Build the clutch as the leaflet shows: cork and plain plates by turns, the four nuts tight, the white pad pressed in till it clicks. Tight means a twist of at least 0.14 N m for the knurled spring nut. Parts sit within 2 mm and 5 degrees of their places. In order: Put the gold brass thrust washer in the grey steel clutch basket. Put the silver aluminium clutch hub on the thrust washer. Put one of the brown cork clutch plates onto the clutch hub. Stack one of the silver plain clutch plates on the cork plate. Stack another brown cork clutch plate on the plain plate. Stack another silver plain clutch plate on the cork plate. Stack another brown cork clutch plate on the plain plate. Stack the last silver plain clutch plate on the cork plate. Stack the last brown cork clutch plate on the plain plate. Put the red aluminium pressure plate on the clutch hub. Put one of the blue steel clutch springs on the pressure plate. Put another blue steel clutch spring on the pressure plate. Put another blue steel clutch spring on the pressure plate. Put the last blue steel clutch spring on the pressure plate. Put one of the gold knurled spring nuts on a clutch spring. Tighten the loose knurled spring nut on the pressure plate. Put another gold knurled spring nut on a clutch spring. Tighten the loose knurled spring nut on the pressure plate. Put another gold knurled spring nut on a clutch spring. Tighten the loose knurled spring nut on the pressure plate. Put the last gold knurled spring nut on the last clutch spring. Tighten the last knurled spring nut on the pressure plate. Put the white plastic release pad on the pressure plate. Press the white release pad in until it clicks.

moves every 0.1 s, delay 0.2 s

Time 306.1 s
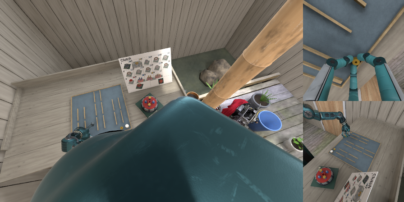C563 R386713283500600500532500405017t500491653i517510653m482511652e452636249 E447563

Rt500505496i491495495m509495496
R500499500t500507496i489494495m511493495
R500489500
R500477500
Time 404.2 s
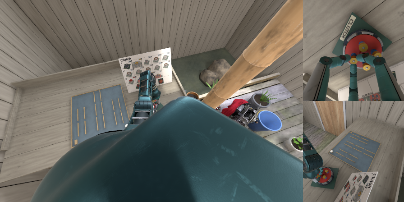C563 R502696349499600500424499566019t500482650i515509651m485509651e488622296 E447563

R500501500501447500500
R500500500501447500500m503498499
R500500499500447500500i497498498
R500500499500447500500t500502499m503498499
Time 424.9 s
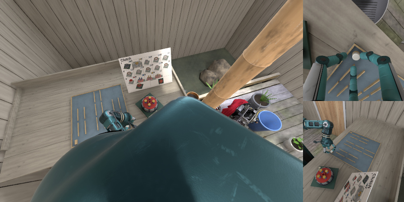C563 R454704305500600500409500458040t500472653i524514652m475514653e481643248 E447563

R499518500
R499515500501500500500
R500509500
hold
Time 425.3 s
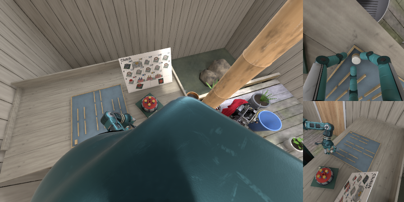C563 R454710305500600500409500458040t500472653i524514652m475514653e480643248 E447563

hold
hold
Rt500504502i496498501m504498501
hold
Rt500504502m504498501
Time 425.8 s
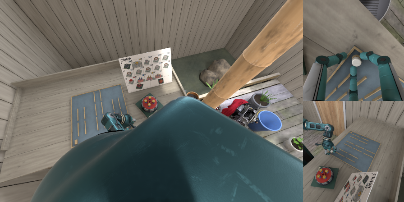C563 R454711305500600500409500458040t500472653i524514652m475514653e480643248 E447563

Rt500507500i495497500m505497499
Rt500509499i495497500m506497499
Rt500510497i495497499m506496498
Ri494496498m507496498
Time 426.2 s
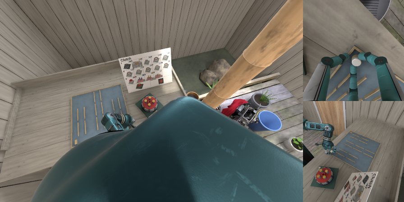C563 R454711305500600500409500458028t500480655i520511653m480512654e480643248 E447563

Rt500503499i492496497m508496497
hold
Ri492495496m508495496
hold
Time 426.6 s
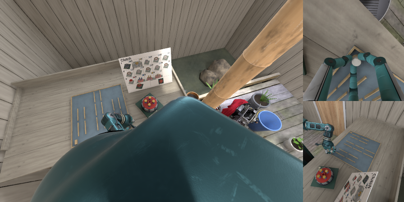C563 R454711305500600500409500458021t500488652i519511654m481511654e480643248 E447563

hold
R500488500
R501476501500499500500
R503470503500498500500
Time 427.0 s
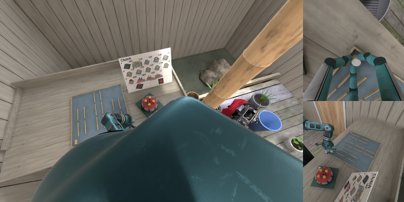C563 R454711305500600500409500458021t500488653i519511653m481511653e480643248 E447563

R507471507499497500500
R516477517499496500500
R525484528500495500500
R531486534500494499500
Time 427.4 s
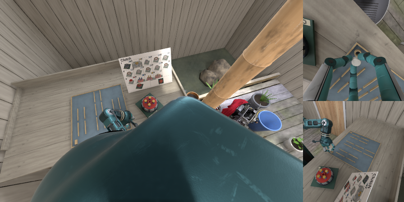C563 R456698308500600500411500455021t500488653i519511653m481511653e481643248 E447563

R533484537500493499500
R534484539501493500500
R535486539501493500500
R536492539501493499500
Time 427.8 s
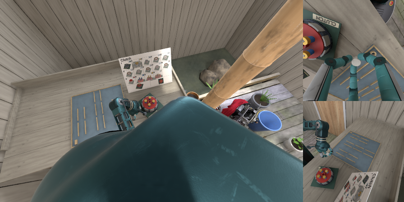C563 R470692323500600499415499447021t500488653i519511653m481511653e481643253 E447563

R536497540501493499500
R536500539500493500500
R533500537501494500500
R526500529501495500500
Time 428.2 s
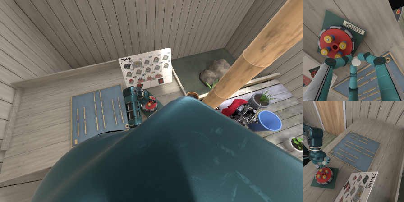C563 R485689340500600499421500438021t500488653i519511653m481511653e483641263 E447563

R518501519501497500500
R509501510
R501500503501499499500
hold
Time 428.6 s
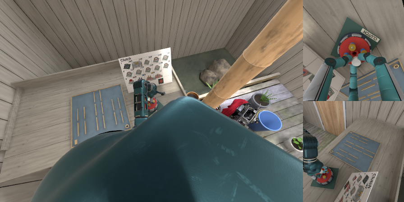C563 R496689351499600500425499434021t500488653i519511653m481511653e486637273 E447563

R499500499
hold
hold
R500507500
R500514500
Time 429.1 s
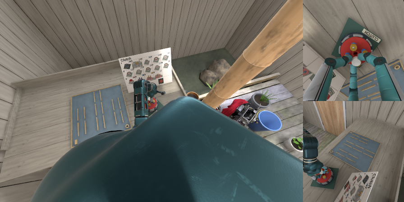C563 R496689351500600500426500433021t500488653i519511653m481511653e486637274 E447563

R500514500
R500511500
R500510500
R500509499
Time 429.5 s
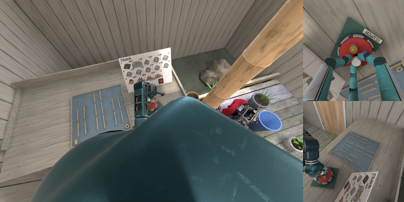C563 R496693351500600500426500433021t500488653i519511653m481511653e486637273 E447563

R500505499
R500503499
hold
hold
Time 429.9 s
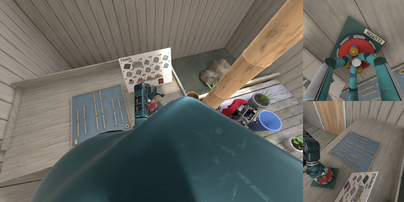C563 R496696352500600501426501433021t500488653i519511653m482511653e486637274 E447563

Ri496498499m504498499
Ri499500500m500500501
Rt500499500i501500500m499501500
Rt500498500i501501500m498501500
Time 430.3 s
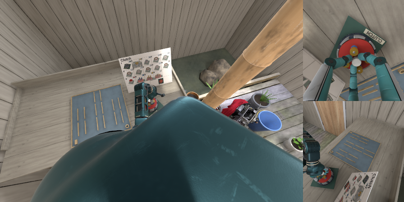C563 R496696352500600501426500433021t500488653i519511653m481511653e486637274 E447563

R499502499t500497500i502501499m498501499
Rt500496500m498501500
Rt500489500i506504499m493504499
Ri507504500
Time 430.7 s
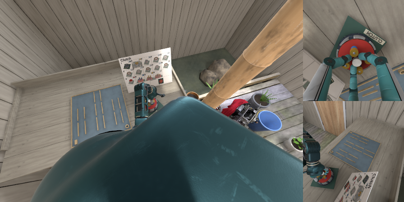C563 R496697351500600500426500433025t500485653i521512653m479512653e486637273 E447563

Ri507504500m493504499
Rm495503500
R499496500
R499488500m498501501
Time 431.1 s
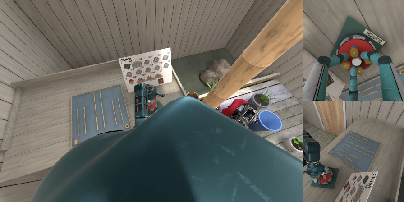C563 R496697351500600500426500433041t500475653i527515652m474515652e486637273 E447563

R495485495
R487490488i499500500m500500501
R482497483i498499500m503498500
R484499485i496498500m505497500
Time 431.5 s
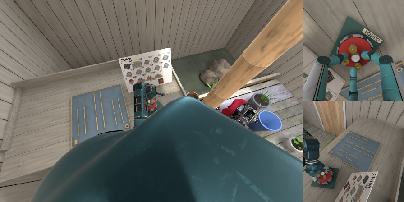C563 R494693350500600500426500433044t500475653i528516652m472516653e486637272 E447563

R489500490i495497500m506497500
R495501496
hold
hold
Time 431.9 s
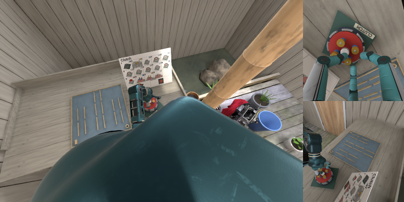C563 R489692345500600500426501433037t500475653i524514652m477514653e484639268 E447563

hold
R500501500t500495500i504502500m496502500
R500503500
R500504500
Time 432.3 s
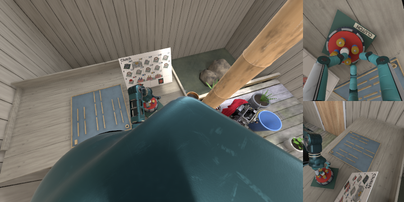C563 R488693344500600500426500433035t500475653i523513652m478513653e484639267 E447563

R500505500
R500506500
R500505500
R500506499
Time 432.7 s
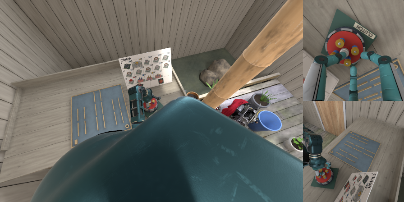C563 R488694344500600500426500433044t500470653i526515652m474515653e484639267 E447563

R499508499
R499508499t500498501
hold
hold
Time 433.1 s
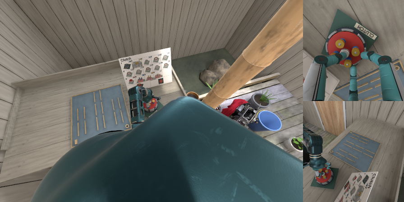C563 R489695345501600502426502433043t500471652i526515652m474515653e484639268 E447563

R499497498t500491501i505503500m495503499
R499487498498500502500t500486501i507504500m493504499
R500473499t500490500m494504500
R500464496t500498500
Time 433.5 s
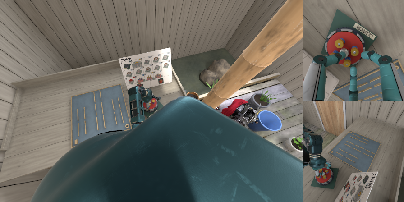C563 R488694344501600501426501433050t500466653i529517652m472516652e484639267 E447563

R500466488t500502500
R499473479
R499479470499499500500
R500482467
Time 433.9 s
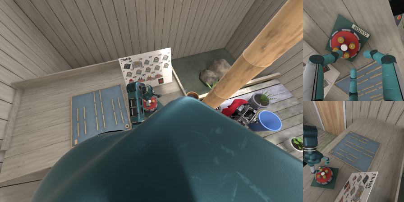C563 R488680341500600501426500433060t500461653i533519652m467519652e484640266 E447563

R500486472
R500491480
R500496490
hold
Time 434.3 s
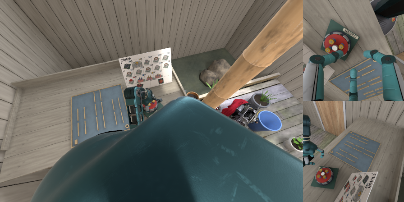C563 R488673329500600500426500432060t500461653i533519652m467519652e485642258 E447563

hold
hold
hold
hold
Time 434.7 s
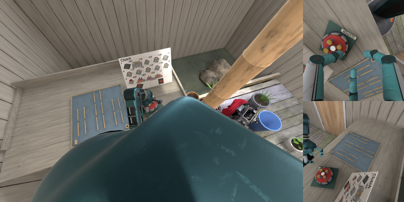C563 R488672327500600500426500432060t500461653i533519652m467519652e485642256 E447563

hold
hold
hold
hold
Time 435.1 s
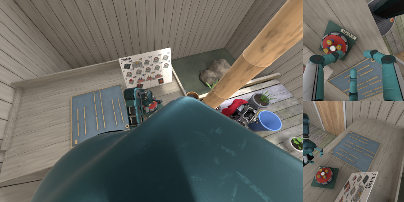C563 R488672327500600500426500432060t500461653i533519652m467519652e485642256 E447563

hold
hold
hold
hold
